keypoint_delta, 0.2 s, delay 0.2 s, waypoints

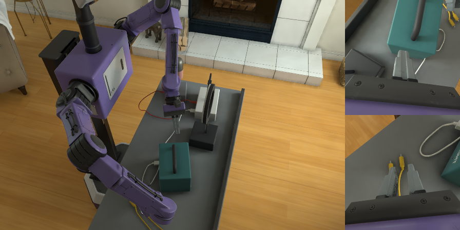R -151 1086 496, -47 71 53, 75 0 66, 24. L -4 983 763, 12 77 -63, -99 7 -10, 0. Base. Camera 1140, -2 75 66, 100 2 0

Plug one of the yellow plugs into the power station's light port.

R478528522503500503497500497 L499500501496500499505499500 B500500501
